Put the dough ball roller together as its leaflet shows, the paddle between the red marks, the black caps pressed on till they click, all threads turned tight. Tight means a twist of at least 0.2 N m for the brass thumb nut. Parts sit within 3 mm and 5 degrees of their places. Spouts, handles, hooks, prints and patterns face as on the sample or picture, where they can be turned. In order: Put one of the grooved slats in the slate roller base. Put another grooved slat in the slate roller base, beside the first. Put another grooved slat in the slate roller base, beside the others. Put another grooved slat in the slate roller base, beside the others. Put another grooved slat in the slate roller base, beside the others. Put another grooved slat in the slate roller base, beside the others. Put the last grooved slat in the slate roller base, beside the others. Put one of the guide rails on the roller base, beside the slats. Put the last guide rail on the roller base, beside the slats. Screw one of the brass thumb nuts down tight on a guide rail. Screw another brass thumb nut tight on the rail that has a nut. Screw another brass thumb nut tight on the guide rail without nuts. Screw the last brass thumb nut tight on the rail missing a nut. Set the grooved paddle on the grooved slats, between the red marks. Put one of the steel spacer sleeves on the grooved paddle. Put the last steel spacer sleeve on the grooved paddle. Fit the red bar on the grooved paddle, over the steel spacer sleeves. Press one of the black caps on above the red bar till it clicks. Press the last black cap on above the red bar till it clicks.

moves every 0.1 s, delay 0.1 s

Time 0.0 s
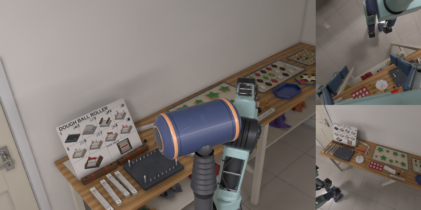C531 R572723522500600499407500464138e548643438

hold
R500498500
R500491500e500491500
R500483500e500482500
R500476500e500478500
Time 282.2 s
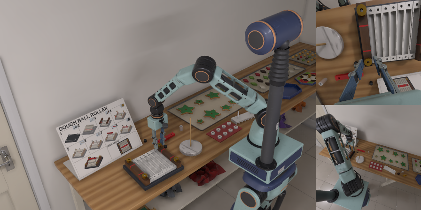C531 R485783609500600500436500423037e540656571

R500500500500442500500
R501500499500441500500e506496516
R500500500501441500500
R500500500501442500500
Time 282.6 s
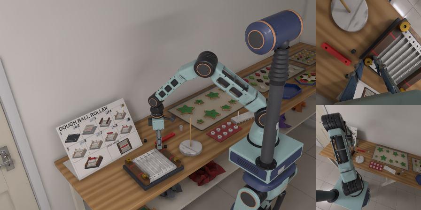C531 R485783609500600500518500402037e543654580

R500500500500442500500
R500500500500442500500
R500500500501441500500
R500500500501440500500
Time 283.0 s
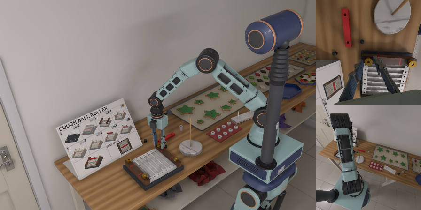C531 R484783609500600500587500451037e545653588

R501500500500441499500
R501500500500442499500
R500500500500442500500e506503516
R500500500500442500500
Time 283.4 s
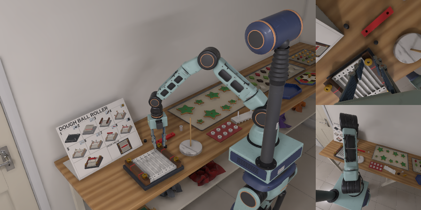C531 R485783609501600500593499537037e548654596

R500500500500447500500
R500501500500456500500
R500501500500470500500
R500500500500487500500
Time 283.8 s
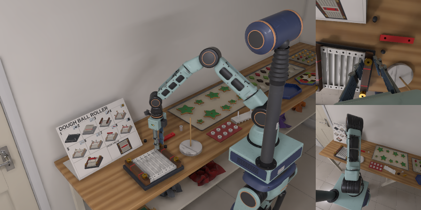C531 R484783609501600500546500589037e551656603

hold
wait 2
R500500500500500500476
hold
hold
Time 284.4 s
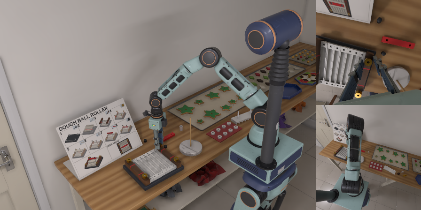C531 R484783609501600500540500592037e551656604

hold
hold
hold
R500500500500508500500
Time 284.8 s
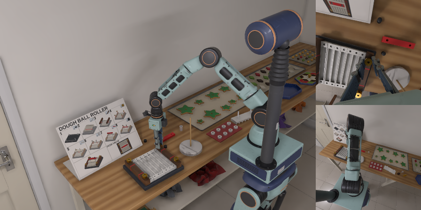C531 R484783609501600500540500592026e551656604

R500500500500521500500
R500500500500536501500
R500500500500548501500
R500500500500554500500
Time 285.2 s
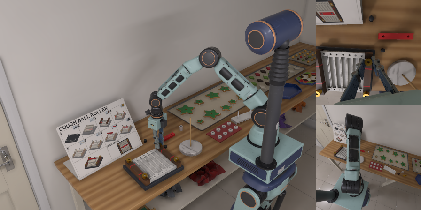C531 R484783609500600500565500576026e550655602

R500500500499556500500e492496479
R500500500499557500500
R500500500500556500500
R500500500500556500500
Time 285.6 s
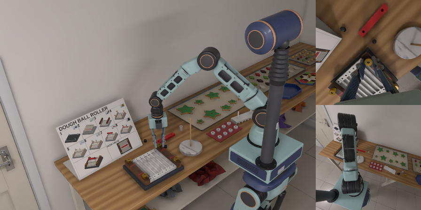C531 R485784609500600499600500503026e548654594

R500500500500556500500
R499500500500556500500
R499500500500556500500
R499500500499556500500
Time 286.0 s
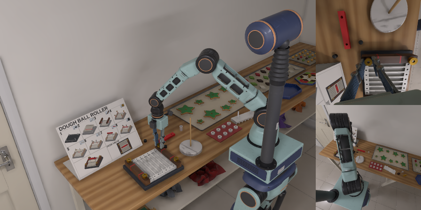C531 R485784609500600500569500427026e545653586

R499500500499556500500e492503479
R499500500499557500500
R499500500500556500500
R499500500500557500500
